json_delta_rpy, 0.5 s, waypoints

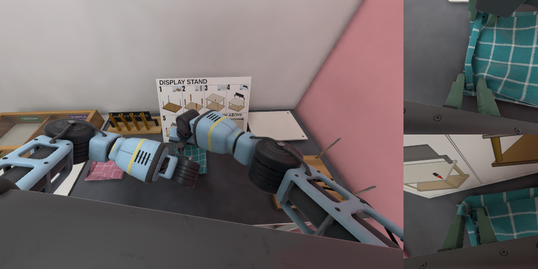R 523 172 823, 7 31 -95, 15 -94 -29, 22. L 405 148 824, 41 32 -85, 16 -95 -28, 22. Base. Head 8 50. Camera 144 10 1390, 64 9 -77, 14 -99 0

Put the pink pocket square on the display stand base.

{"right": {"position": {"x": -3.7, "y": 22.3, "z": 10.4}, "rotation": {"roll": 4.8, "pitch": 0.7, "yaw": -0.2}}, "left": {"position": {"x": -4.9, "y": 23.5, "z": 9.8}, "rotation": {"roll": 5.0, "pitch": 0.7, "yaw": -0.5}}, "base": {"forward": 0.0, "left": -0.1, "turn_left": 0.0}, "head": {"pan": 0.0, "tilt": -0.1}}
